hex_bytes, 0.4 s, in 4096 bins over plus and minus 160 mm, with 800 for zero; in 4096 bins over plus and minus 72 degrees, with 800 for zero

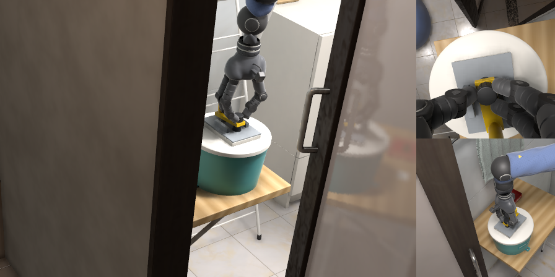R 170 864 1640, 0 100 0, -92 0 -39, 17, tips 0 -22 176, 15 17 177, -15 18 177. Base. Camera 1083, 5 50 86, 100 -10 0

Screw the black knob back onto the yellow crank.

8028027FC7F87FB77CE6380076F83180085881B80085481A800800800
